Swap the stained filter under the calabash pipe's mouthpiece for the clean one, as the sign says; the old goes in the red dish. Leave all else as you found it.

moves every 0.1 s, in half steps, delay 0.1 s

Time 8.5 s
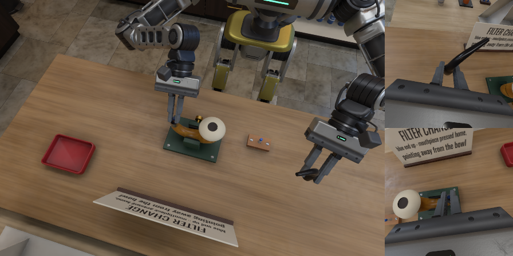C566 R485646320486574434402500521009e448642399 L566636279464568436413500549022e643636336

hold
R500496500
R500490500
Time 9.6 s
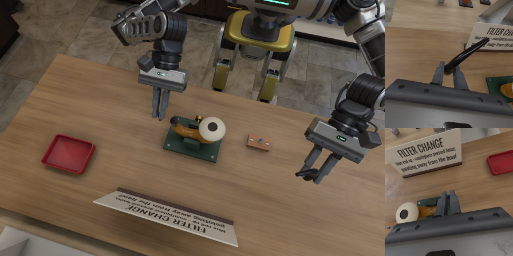C566 R474636317481573435404500528007e446637399 L566636279464568436413500549022e643636336

R401526480498516501500
R400526478498516501500
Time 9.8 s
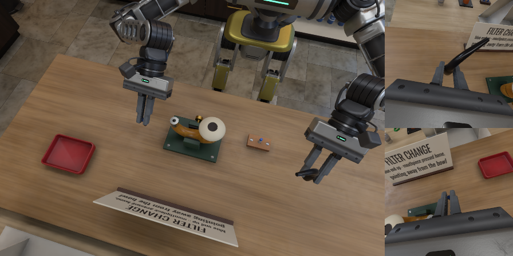C566 R463639315477572435406500533007e444638403 L566636279464568436413500549022e643636336

R400526478496516502500
R401526480496516502500
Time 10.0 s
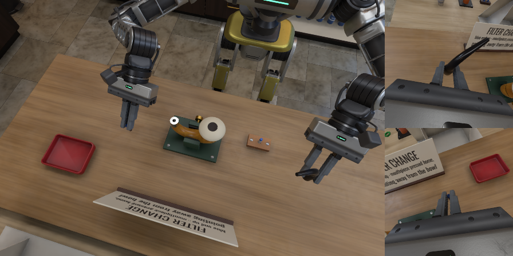C566 R455641313474572436407500538007e443638406 L566636279464568436413500549022e643636336

R402524482498518501500
R403526479498518501500
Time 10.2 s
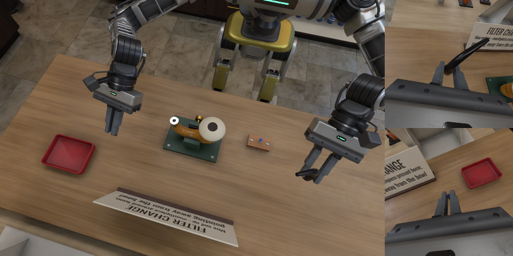C566 R441645310469571437410500544008e443638408 L566636279464568436413500549022e643636336

R403526479497516504500
R403524479497516504500
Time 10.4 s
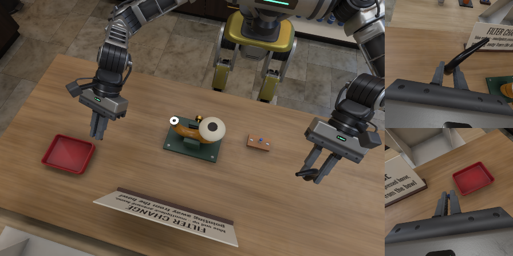C566 R430648308464571439414500551008e443638407 L566636279464568436413500549022e643636336

R405524480496516502500
R410524480498516501500
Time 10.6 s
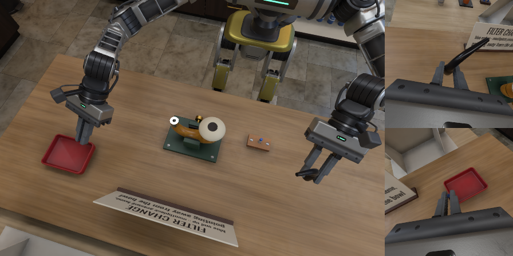C566 R419650306460570441417500556008e444638406 L566636279464568436413500549022e643636336

R429526483498512501500
R459526489498508501500
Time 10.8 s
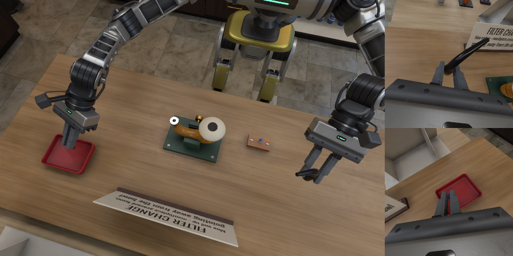C566 R409653304457570443420500560008e445637403 L566636279464568436413500549022e643636336

R485520496
R497510499
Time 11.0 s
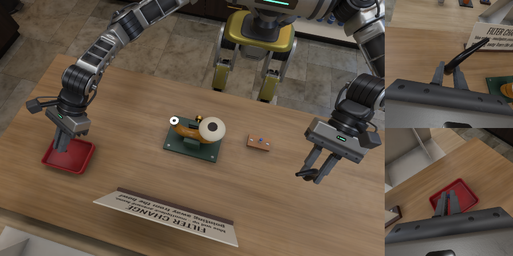C566 R404656303455569444422500563008e445638401 L566636279464568436413500549022e643636336

hold
hold
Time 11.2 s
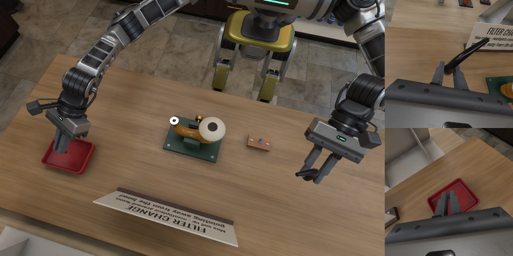C566 R404657303454569444422500563008e446638401 L566636279464568436413500549022e643636336

hold
R500508500
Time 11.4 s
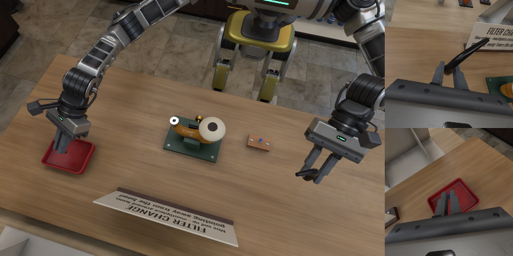C566 R404657303454569444422500563008e446638401 L566636279464568436413500549022e643636336

R500516500
R500526500
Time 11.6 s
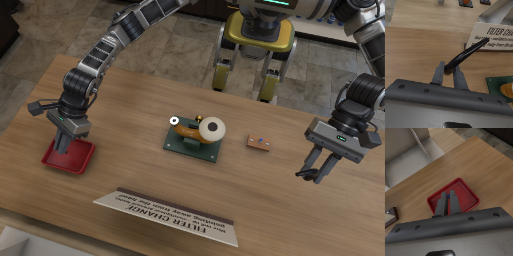C566 R404659303454569444423500563008e446638401 L566636279464568436413500549022e643636336

R502530499
R502528499
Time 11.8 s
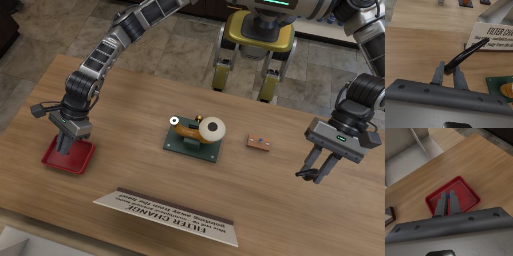C566 R404662303454569444423500563008e446639402 L566636279464568436413500549022e643636336

R500520500500500500514
R500510500
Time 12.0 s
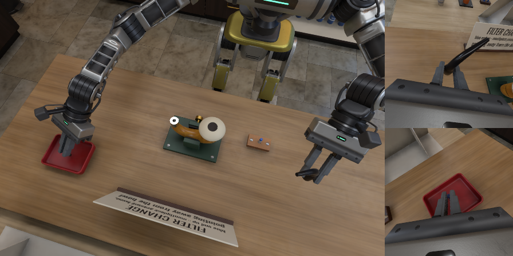C566 R404664303454569444422500563008e446640402 L566636279464568436413500549022e643636336

hold
hold
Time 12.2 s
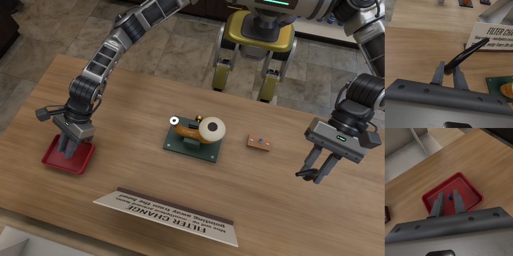C566 R404665303454569444423500563022e446641402 L566636279464568436413500549022e643636336

hold
hold
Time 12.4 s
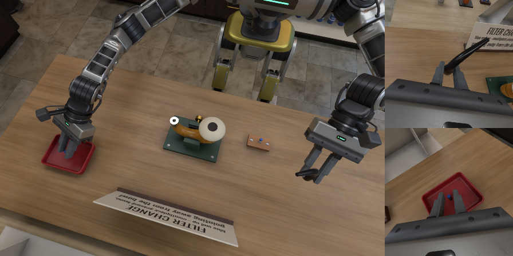C566 R404665303454569444423500563022e446641402 L566636279464568436413500549022e643636336

hold
hold
